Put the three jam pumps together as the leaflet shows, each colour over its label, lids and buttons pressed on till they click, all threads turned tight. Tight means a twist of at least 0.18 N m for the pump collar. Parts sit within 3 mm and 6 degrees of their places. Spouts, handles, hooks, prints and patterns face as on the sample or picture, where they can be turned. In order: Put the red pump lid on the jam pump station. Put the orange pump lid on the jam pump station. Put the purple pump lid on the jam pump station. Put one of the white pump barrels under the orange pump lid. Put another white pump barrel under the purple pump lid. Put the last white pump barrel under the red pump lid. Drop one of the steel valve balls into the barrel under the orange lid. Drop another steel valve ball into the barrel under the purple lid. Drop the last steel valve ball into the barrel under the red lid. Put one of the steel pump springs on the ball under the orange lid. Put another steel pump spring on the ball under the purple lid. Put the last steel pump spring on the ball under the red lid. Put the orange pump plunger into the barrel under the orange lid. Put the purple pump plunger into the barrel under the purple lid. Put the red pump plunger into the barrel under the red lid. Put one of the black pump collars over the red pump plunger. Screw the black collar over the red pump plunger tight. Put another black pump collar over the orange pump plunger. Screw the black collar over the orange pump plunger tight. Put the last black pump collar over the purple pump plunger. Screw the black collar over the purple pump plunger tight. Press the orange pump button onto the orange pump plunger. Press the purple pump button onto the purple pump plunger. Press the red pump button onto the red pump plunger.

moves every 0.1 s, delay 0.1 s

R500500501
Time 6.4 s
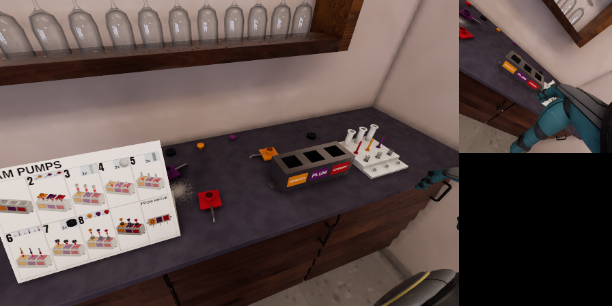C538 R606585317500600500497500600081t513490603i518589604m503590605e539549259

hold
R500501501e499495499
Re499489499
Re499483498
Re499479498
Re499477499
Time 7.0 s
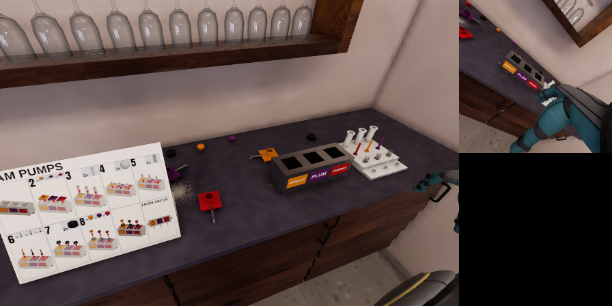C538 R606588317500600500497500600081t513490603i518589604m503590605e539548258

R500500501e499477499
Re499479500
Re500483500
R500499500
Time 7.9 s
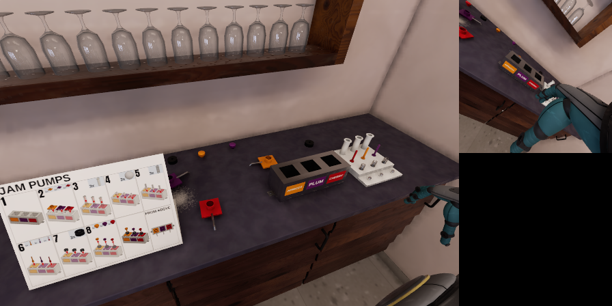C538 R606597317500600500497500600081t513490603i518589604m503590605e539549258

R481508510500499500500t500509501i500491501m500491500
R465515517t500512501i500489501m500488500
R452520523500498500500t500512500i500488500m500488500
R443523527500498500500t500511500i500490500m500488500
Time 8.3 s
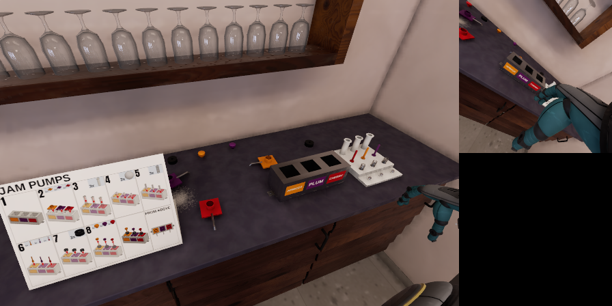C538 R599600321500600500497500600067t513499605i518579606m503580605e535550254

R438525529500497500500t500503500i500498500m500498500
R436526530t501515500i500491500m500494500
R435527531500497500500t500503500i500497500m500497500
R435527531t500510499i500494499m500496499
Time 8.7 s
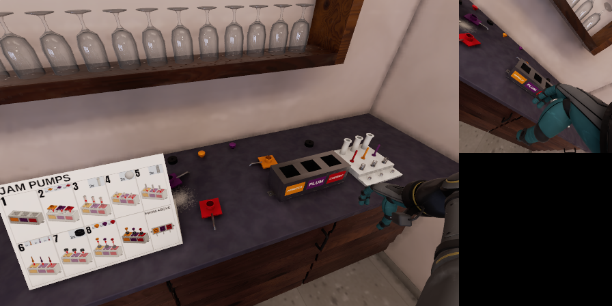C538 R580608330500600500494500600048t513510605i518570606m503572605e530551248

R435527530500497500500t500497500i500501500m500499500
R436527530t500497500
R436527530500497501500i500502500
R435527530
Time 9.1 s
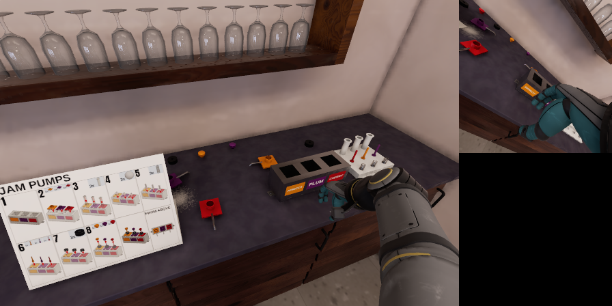C538 R560616339501600500491500600046t513511605i518569606m503570605e529552247

R435527530500497501500
R435527531
R435527531500497500500
R436527531
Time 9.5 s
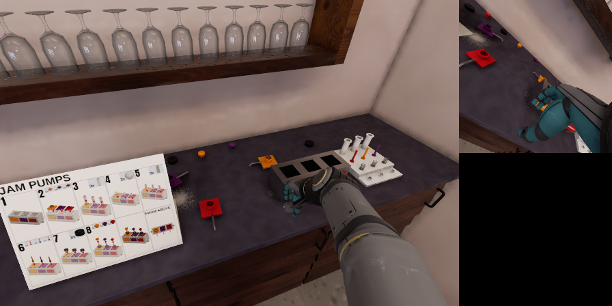C538 R540625349501600499489501599048t513509605i518569605m503570605e531550253

R437526530501497500500
R441524528
R448520525501497501500
R459515520
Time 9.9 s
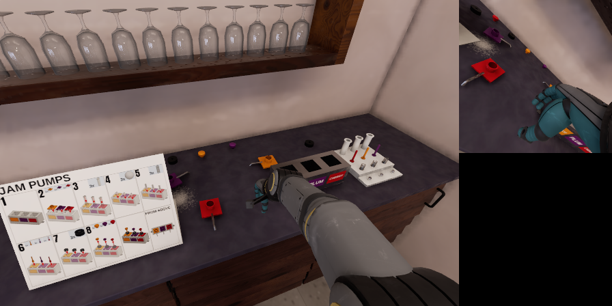C538 R521633358502600499486501599048t513509605i518569605m503570605e534549265

R471510515
R483505509
hold
R497501502
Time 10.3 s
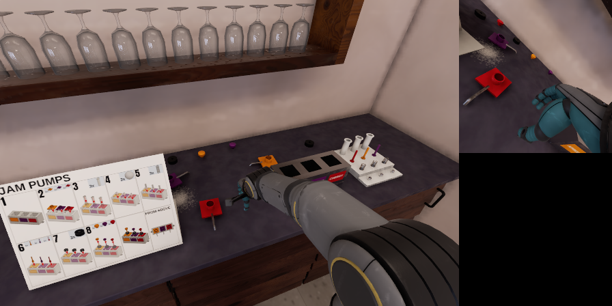C538 R512636362501600499485501599048t513509605i518569605m503570605e537550272

hold
R501500501500500501500
hold
hold
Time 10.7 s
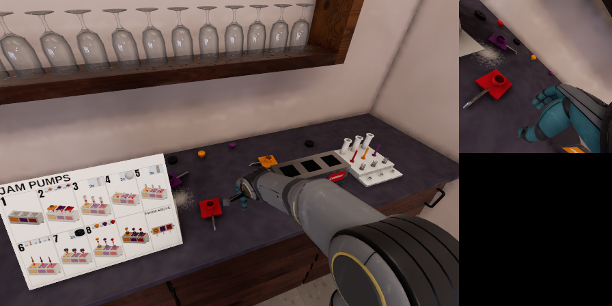C538 R511637362500600500485500599048t513509605i518569605m503570605e537550273

hold
hold
hold
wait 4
B503499504
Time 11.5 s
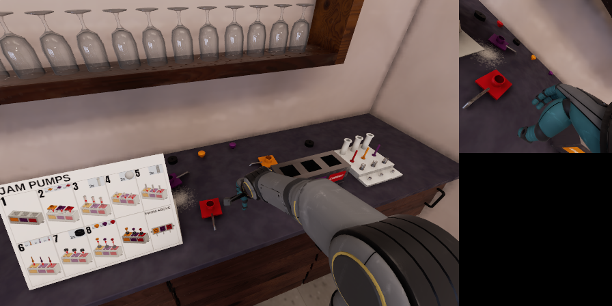C538 R511637362500600500485500599048t513509605i518569605m503570605e537550272

B510497517
R501500502 B520495535
B530493552
B536492563
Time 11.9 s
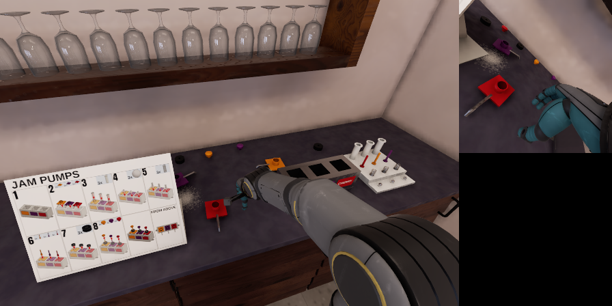C538 R511636363500600500485500599048t513509605i518569605m503570605e537550273

B539492566
B537493563
B531493553
B521495538
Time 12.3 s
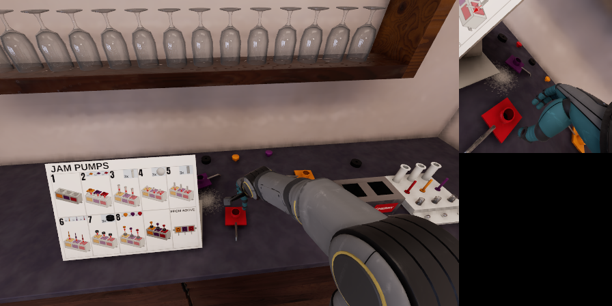C538 R511637362500600499485501599048t513509605i518569605m503570605e537550272

B510497519
hold
hold
hold
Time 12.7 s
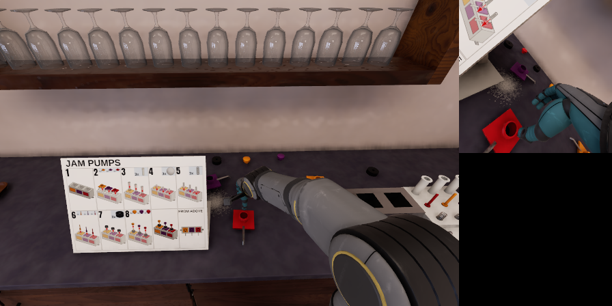C538 R511637363500600500485500599048t513509605i518569605m503570605e537550273

hold
hold
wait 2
R502506499
R505513499500501500500
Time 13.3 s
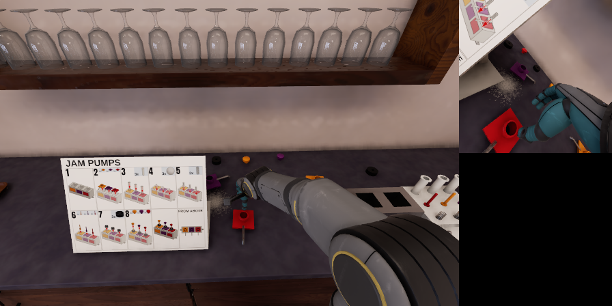C538 R511637363500600500485500599048t513509605i518569605m503570605e537550273

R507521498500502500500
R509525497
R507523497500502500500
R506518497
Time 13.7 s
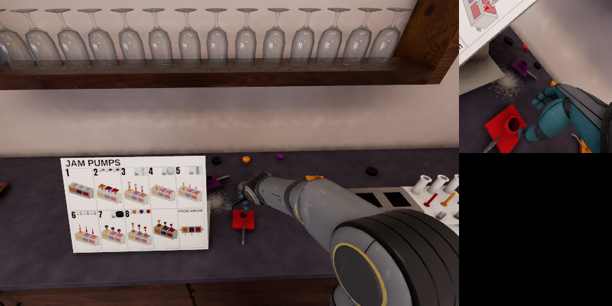C538 R513643362500600500487500599048t513509605i518569605m503570605e539551276

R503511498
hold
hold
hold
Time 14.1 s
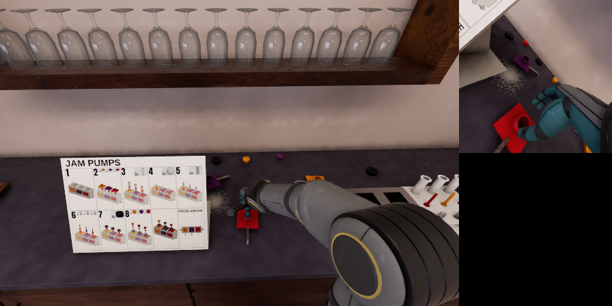C538 R514646361500600500487500599048t513509605i518569605m503570605e539551277

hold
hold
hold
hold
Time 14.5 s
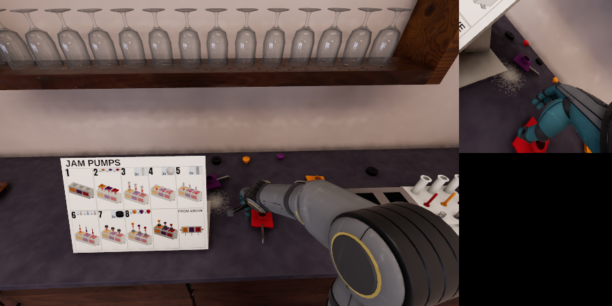C538 R514647361500600500488500599048t513509605i518569605m503570605e539551277

R510500502500503500500
R521500503500506500500
R533500504500509500500
R538499504500510500500
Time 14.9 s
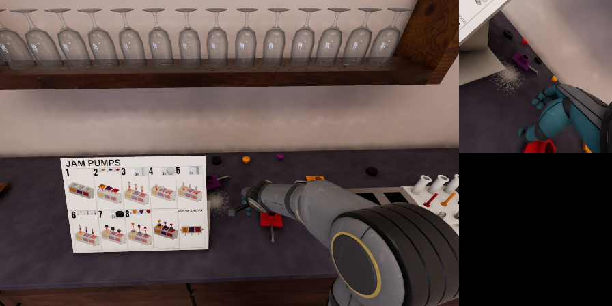C538 R518647362500600500491500600048t513509605i518569605m503570605e540551277

R535499504500510500500
R528499503500508500500
R517500502
R509500501
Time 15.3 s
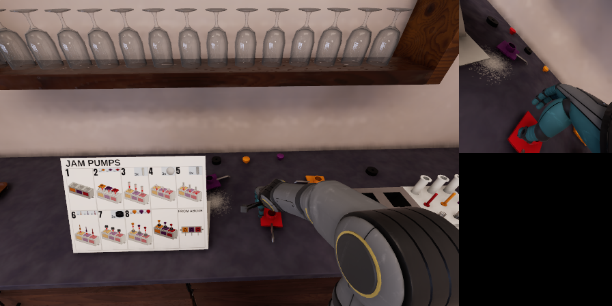C538 R528647363500600500501500600048t513509605i518569605m503570605e540551276

hold
hold
hold
hold
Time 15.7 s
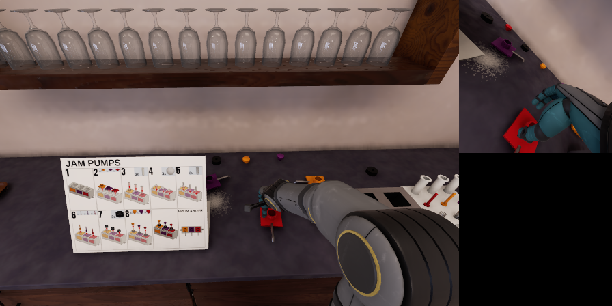C538 R529647363500600500502500600048t513509605i518569605m503570605e540551276

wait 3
R507499501500502500500
R514500502500504500500
R522500502500506500500
R526500502500507500500
R524500502500507500500
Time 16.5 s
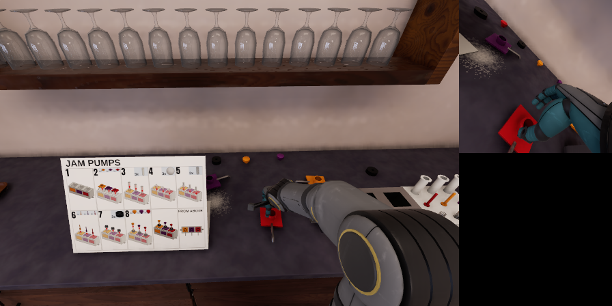C538 R534647363500600500507500600048t513509605i518569605m503570605e541551276

R519500502
R512500502500504500500
hold
hold
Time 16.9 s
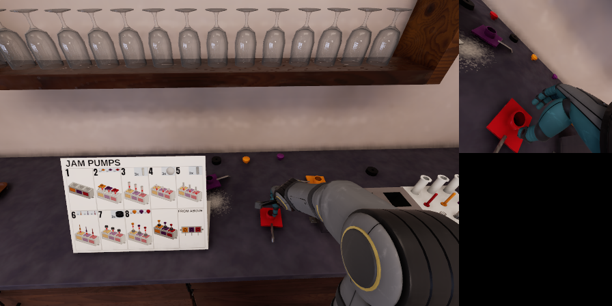C538 R539647363500600500512500599048t513509605i518569605m503570605e541551276

R501499500
hold
hold
hold
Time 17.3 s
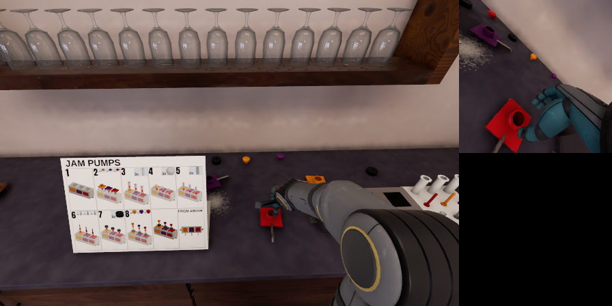C538 R539647363500600500513500599048t513509605i518569605m503570605e541551276

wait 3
R498507501
R497514501
R496523501
R496527501
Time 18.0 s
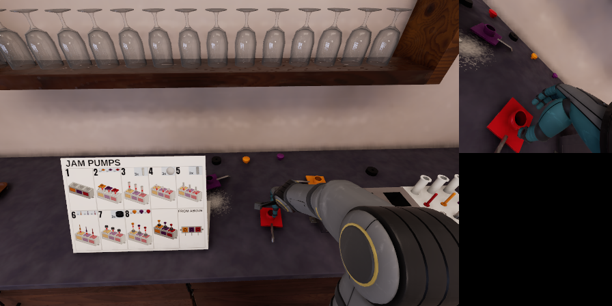C538 R539650364500600500513500599048t513509605i518569605m503570605e542551279

R497525500
R498519500
R499512499
hold
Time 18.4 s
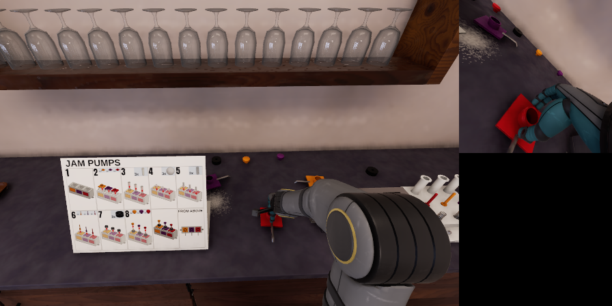C538 R538657363500600500512500599048t513509605i518569605m503570605e540553284

R500502500
Rt500503500i500497500m500497500
Rt500505500i500495500m500495500
Ri500495500m500495500
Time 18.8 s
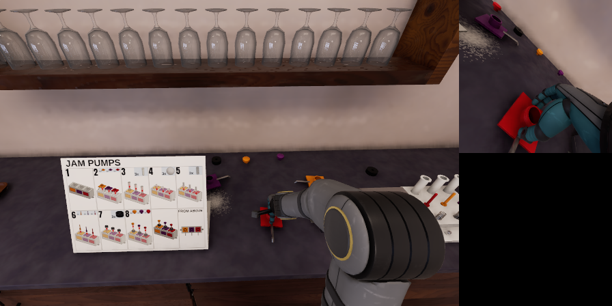C538 R538657363500600500513500599045t513510605i518567605m504568605e540553284

Rt500505500i500495500m500495500
Ri500495500m500495500
Rt500505500i500495500m500495500
R501500502i500495500m500495500
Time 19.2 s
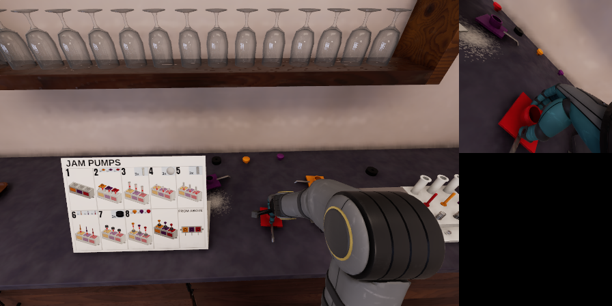C538 R538657363500600500513500599038t512511605i518561605m504562605e540553284

Rt500505500i500495500m500495500
Ri500501500m500499500
Rt500506500i500501500
hold
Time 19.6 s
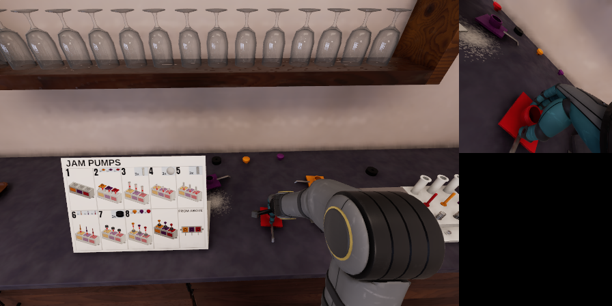C538 R538657363500600499513501599037t513511605i518561605m504560606e540553284

Rt500506500
Rt500502500i500499500
Rt500507499i500496499m500497499
Rt501512499i500493499m500495499
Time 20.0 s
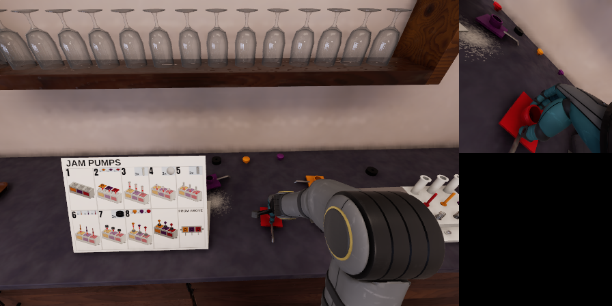C538 R538657363500600499513501599036t513511604i518560605m504560605e540553284

Rt501516498i500491498m500494498
hold
Rt501517498i499492498
hold
hold
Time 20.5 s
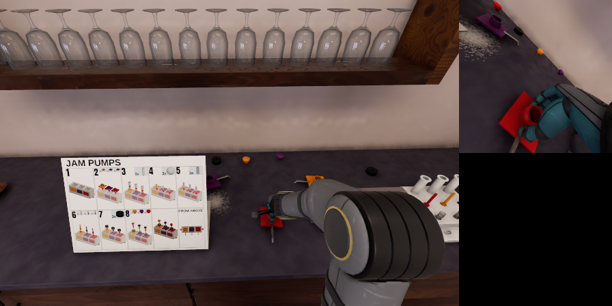C538 R538657363500600499513501599035t513511604i518558605m503559605e540553284

Rt501515498i500494499m500497499
Rt501507499i500503500m500504500
Rt500497500i500512500m500512500
Rt500493500i500514500m500512500
Rt500492500i500514500m500511500
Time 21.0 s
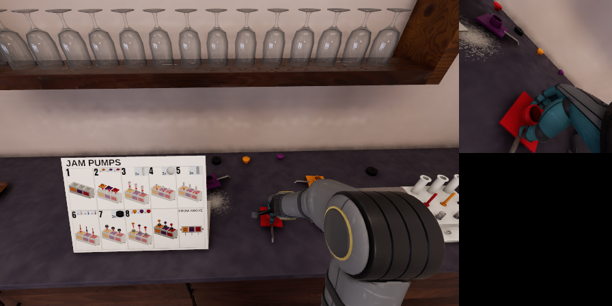C538 R538657363500600499513501599044t513511604i518567605m503568605e540553284

Rt500491500i500510500m500507500
Rt500491500i500507499m500505500
Rt500491500i500502500m500504500
Rt500491500i500498500
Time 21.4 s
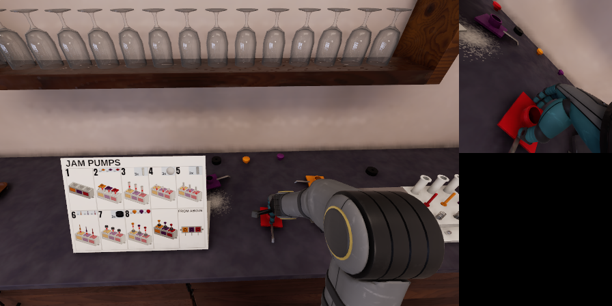C538 R538657363500600500513500599056t513506604i518577605m503574605e540553284

Rt500493501i500497501
hold
Rt500497500i500498500m500502501
Rt500504500i500497500m500499501
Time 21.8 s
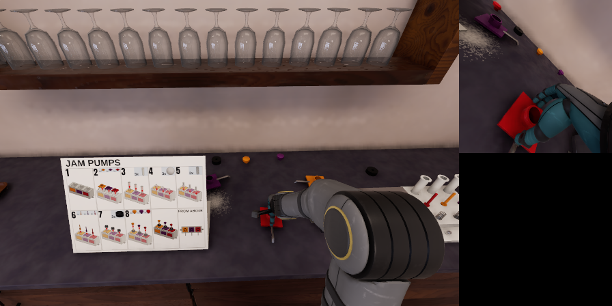C538 R538657363500600500513500599062t512500605i518574606m503575605e540553284

Rt501511500i500494500m500497500
Rt501517500i500492500m500494500
hold
Ri500496500
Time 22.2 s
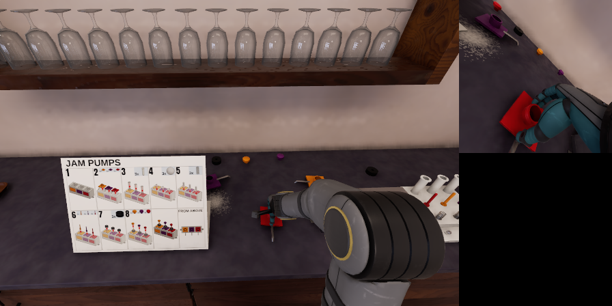C538 R538657363500600500513500599049t512507605i518567605m503571605e540553284

R501496503t501514498i500495499m500495499
R501489503m500495499
R501480503i500495499m500495499
R501471501t500493501i500505501m500501501
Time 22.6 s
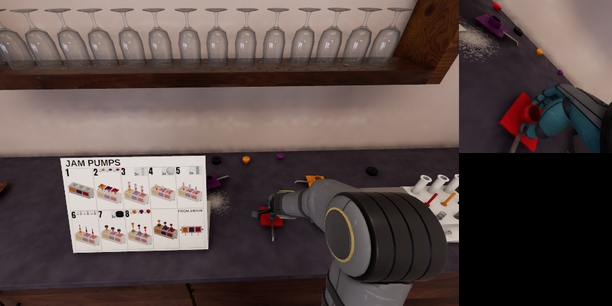C538 R538655363500600500513500599032t513519603i518562605m503566604e541552282

R503471500t499490501i500507501m500504501
R504478500500499500500
R504487500i500503500
R503493500t500498500
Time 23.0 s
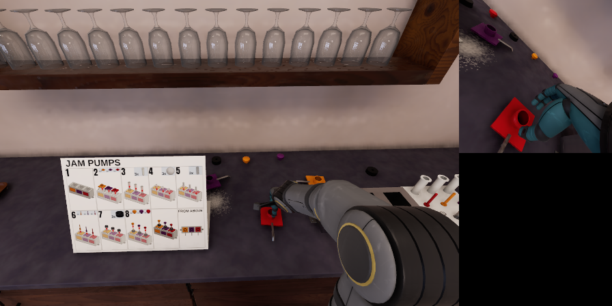C538 R539647363500600500512500599046t512510604i518569606m503570605e541551277

R502497500
hold
hold
hold
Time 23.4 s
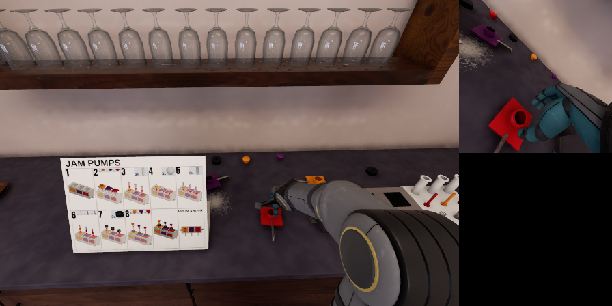C538 R539647363500600500512500599048t512509604i518569605m503570605e541551276

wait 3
R499507501
R498514502
R497522503
R497526503
R498524502
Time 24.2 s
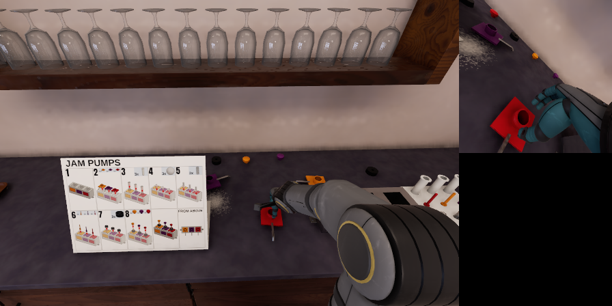C538 R538651364500600500512500599048t512509604i518569605m503570605e541552280

R499519501
hold
R500505500
hold
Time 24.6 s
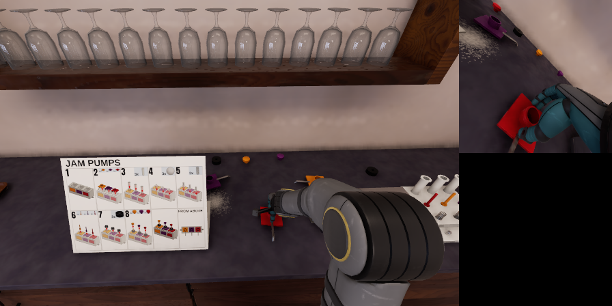C538 R538657364500600500512500599048t512509604i518569605m503570605e539553284

Rt500503500i500497500m500497500
Rt500506500i500495500m500495500
Rm500495500
Rt500505500i500495500m500495500
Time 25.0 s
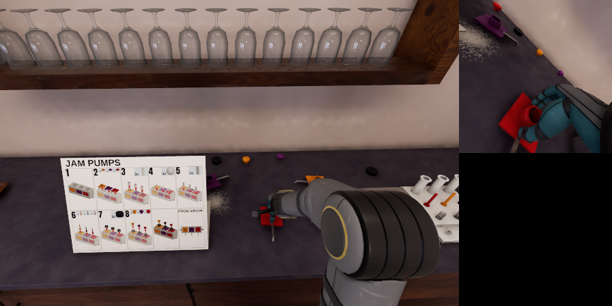C538 R538657364500600500512500599041t513513604i518566606m503566605e539553284

Rt500504500i500495500m500495500
Rt500504500i500495500m500495500
Rt500504500i500494500m500495500
Rt500504500i500494500m500495500
